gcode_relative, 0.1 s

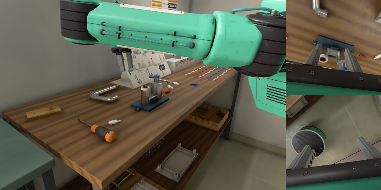R 443 -520 326, 0 0 -100, 0 -100 0, 110. L 593 330 159, -14 -11 -98, 54 -84 1, 54. Base. Camera -168 676 351, 81 -46 -36, -49 -87 1

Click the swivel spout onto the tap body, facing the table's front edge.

T2 G91 G1 X23.9 Y6.6 Z-3.7 A-4.0 B3.6 C10.3 S56.5
